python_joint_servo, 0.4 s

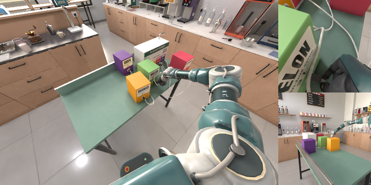R joints 74 62 -108 71 -101 36 -73, 599 -414 52, 29 54 -79, 26 -84 -48, 0, tips 13 43 122, 16 58 126, 6 44 63, -10 42 56, -22 42 51. Torso joints 837. Base. Camera 120 -37 691, 56 -24 -80, -40 -92 0
arm.servo_j([1.293, 1.075, -1.879, 1.245, -1.762, 0.635, -1.282])
arm.gripper.move(0.000)
arm.move_thumb(0.013, 0.043, 0.122)
arm.move_index(0.016, 0.058, 0.126)
arm.move_middle(0.006, 0.044, 0.063)
arm.move_ring(-0.010, 0.042, 0.056)
arm.move_little(-0.022, 0.042, 0.051)
torso.move(0.837)
base.move(0.000, 0.000, 0.000)

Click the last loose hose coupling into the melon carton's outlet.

arm.servo_j([1.302, 1.034, -1.877, 1.232, -1.813, 0.653, -1.168])
arm.move_thumb(0.020, 0.075, 0.104)
arm.move_index(0.024, 0.018, 0.103)
arm.move_ring(-0.010, 0.043, 0.056)
arm.move_little(-0.021, 0.042, 0.051)
base.move(0.000, 0.000, -0.002)
